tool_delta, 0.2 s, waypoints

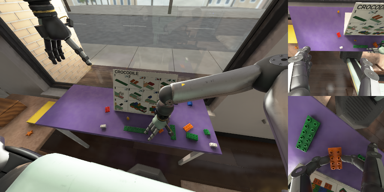R 95 582 257, 0 100 0, -86 0 -50, 25, tips 0 -23 129, 23 89 140, 0 19 131, -23 89 140. L -310 200 397, 0 100 0, 98 0 -21, 126, tips 0 76 145, 23 -74 147, 0 -74 147, -23 -74 147. Base. Camera 610, 0 73 68, 100 0 0

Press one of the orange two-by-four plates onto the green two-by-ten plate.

R500500500500500500485t500506498i500501499m500491496r500501499 L500500500 B500500500
